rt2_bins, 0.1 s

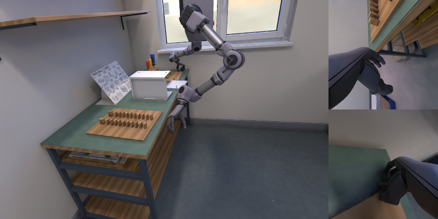R 250 -658 803, 7 9 -99, -78 -61 -11, 8, tips 13 30 106, 22 63 110, 5 44 74, -11 40 66, -27 37 60. L 109 501 816, -31 46 -83, -88 -48 6, 65, tips 15 -6 124, 24 -87 125, 5 -87 125, -14 -86 122, -36 -87 109. Base. Camera -60 1355 1417, 24 -85 -47, -97 -21 -11

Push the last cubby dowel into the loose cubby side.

0 128 128 128 128 128 128 234 128 128 128 128 127 128 128 128 128 128 128 128 128 128 128 128 128 128 128 128 128 82 128 128 128 128 128 128 128 128 128 128 128 128 128 128 128 128 128 128
